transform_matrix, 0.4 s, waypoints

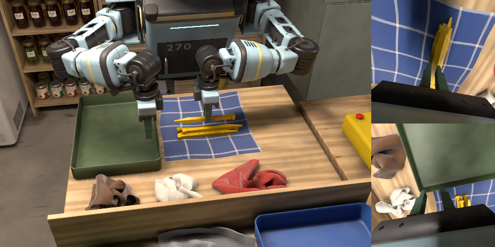R 562 -197 120, 0 -2 -100, -100 0 0, 34. L 451 -2 60, -1 0 -100, 100 0 -1, 11. Base. Camera 1441 -201 832, -78 10 -62, 14 99 -1
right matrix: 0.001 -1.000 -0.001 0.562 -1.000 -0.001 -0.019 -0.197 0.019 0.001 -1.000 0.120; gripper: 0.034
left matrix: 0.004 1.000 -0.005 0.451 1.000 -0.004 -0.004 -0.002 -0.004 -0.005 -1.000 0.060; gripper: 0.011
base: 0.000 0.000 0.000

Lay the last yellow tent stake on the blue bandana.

right matrix: 0.001 -1.000 0.000 0.562 -1.000 -0.001 -0.019 -0.197 0.019 0.000 -1.000 0.120
left matrix: 0.001 1.000 -0.004 0.451 1.000 -0.001 -0.006 -0.006 -0.006 -0.004 -1.000 0.054; gripper: 0.000
